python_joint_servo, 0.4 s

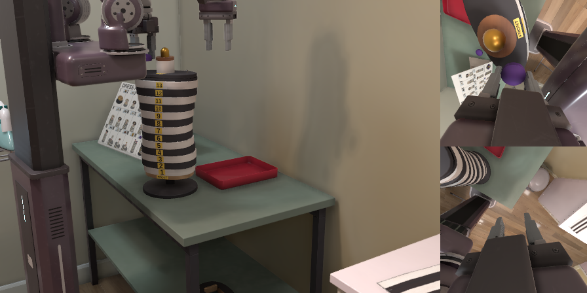R joints 23 -17 37 115 0 45 -61, 300 -290 1226, 1 0 -100, 61 -79 0, 45. L joints -40 -2 20 135 0 27 -43, 237 42 1175, 0 0 -100, -99 -13 0, 51. Torso joints 905. Base. Camera -551 -1479 1366, 56 78 -28, 81 -59 -1
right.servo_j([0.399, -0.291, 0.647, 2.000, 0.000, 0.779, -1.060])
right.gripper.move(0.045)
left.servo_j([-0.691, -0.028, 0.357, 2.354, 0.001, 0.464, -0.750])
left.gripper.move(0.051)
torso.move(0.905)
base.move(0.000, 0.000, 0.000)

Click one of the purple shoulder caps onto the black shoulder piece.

right.servo_j([0.399, -0.300, 0.638, 1.994, 0.000, 0.803, -1.061])
left.servo_j([-0.690, 0.000, 0.396, 2.348, 0.000, 0.403, -0.751])
left.gripper.move(0.041)
torso.move(0.899)
